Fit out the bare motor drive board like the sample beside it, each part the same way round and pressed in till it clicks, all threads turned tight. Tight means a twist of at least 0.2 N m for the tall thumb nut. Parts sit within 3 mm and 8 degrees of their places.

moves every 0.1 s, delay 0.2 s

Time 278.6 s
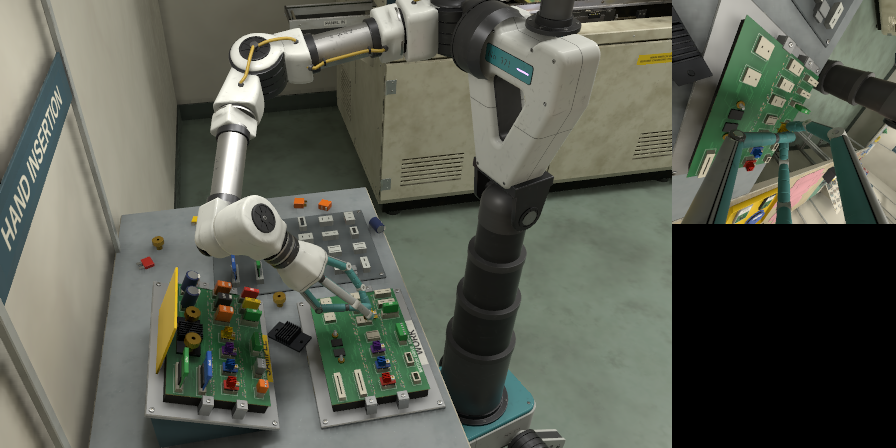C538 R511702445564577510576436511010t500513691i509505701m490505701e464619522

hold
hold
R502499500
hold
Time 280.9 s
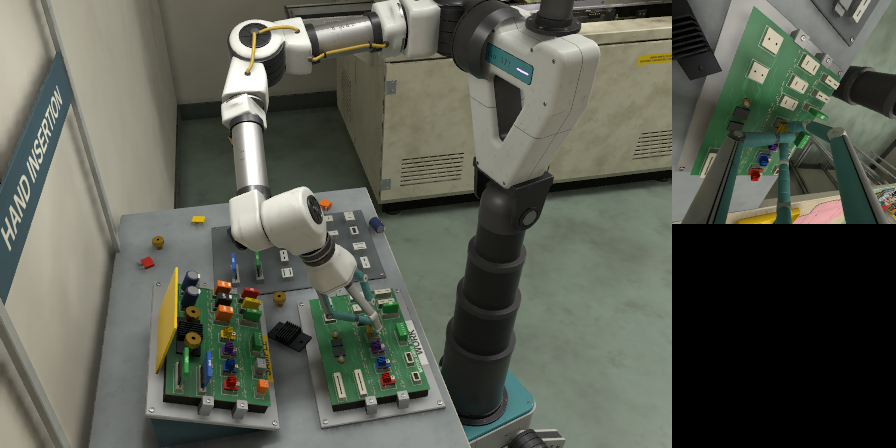C538 R513708443542590506589457513010t500513691i510505701m490505701e463611520

R499504499501499491500
R497506499502500487500
R496507499503500485500
R495507499503500484500
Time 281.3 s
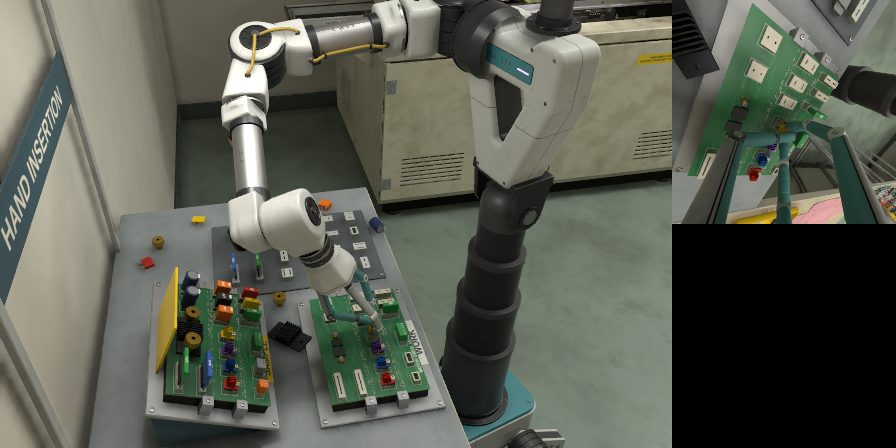C538 R513708443545589507588454514010t500513691i510505701m491505701e463612520

R496508499503500485500
R497508499502500487500
R498506499
R500504500500500498500
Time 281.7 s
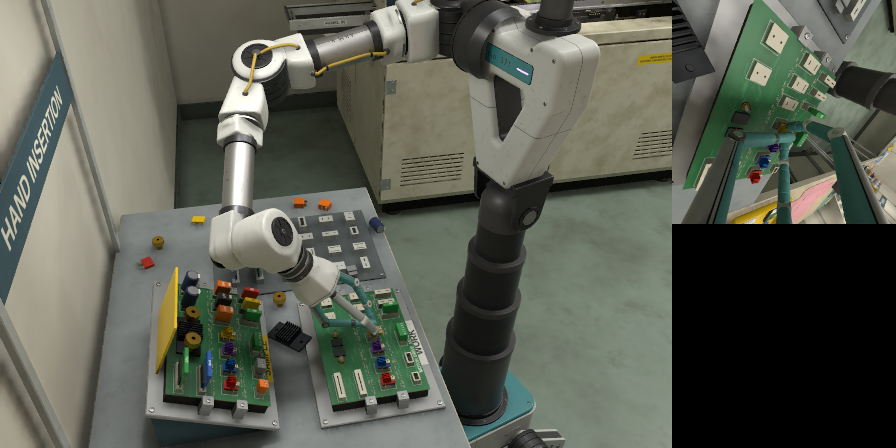C538 R512709443560580510579440512011t500513691i509505701m490506701e464621520

R501502500499500503500
R502501500
Rt500499501
R502501500500500502500t500498501
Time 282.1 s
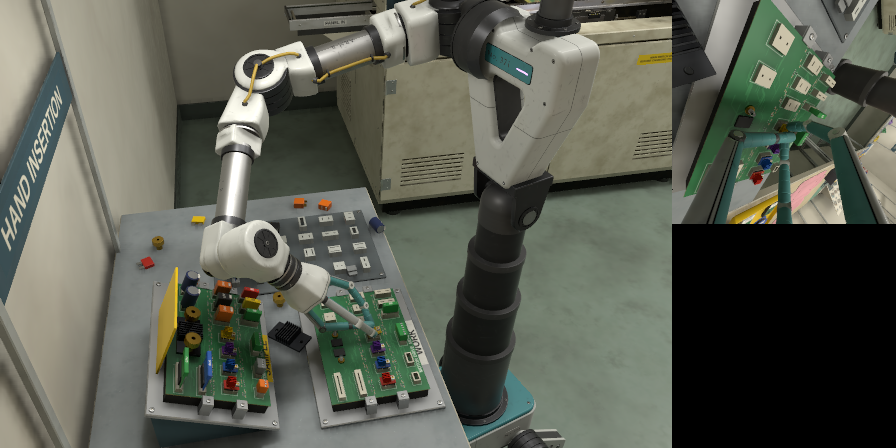C538 R511710443564576510575435511011t500513690i510506701m490506701e465624520

Rt500498502i489498497
Rt500497502
hold
Rt500496502i505503500m495503500
